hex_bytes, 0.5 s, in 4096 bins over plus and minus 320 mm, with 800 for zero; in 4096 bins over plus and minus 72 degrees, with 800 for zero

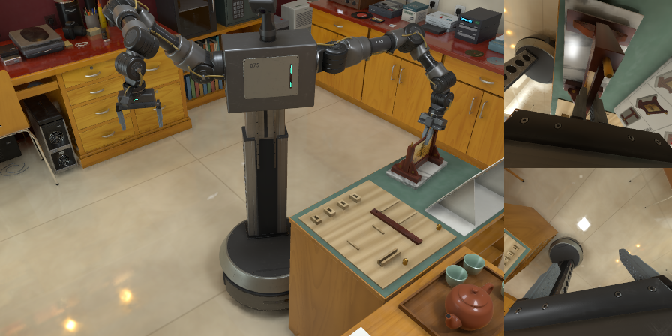R -389 788 1330, 0 100 0, -99 0 -11, 110. L 743 1178 1772, -25 94 -23, 68 0 -73, 8. Base. Camera 1332, -2 59 81, 100 3 0

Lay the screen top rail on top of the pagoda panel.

800800800800800800000800800800800800800B64800800800
